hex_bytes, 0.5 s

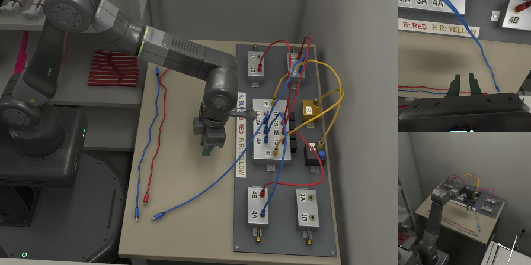R 18 1050 689, -15 99 -2, 13 0 -99, 20. Base. Camera 1948, 0 82 57, 100 0 0

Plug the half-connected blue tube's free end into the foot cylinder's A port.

5E4AA28DC73F46D59CD07800800800
